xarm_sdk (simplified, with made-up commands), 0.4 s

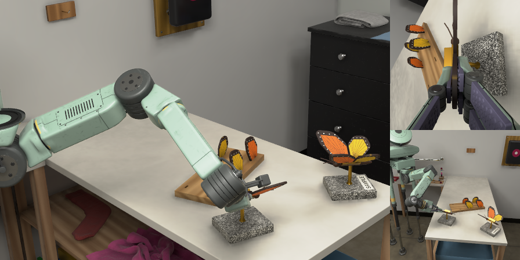R 785 -115 136, 30 78 -54, 17 -60 -78, 4. Camera 534 -1388 852, 11 92 -39, 99 -13 -4
arm.set_servo_cartesian([785.1, -115.1, 136.1, -124.8, -18.5, -8.7])
arm.set_gripper_position(28)

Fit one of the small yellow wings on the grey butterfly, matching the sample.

arm.set_servo_cartesian([785.7, -112.4, 134.5, -125.0, -19.2, -8.7])
arm.set_gripper_position(1)
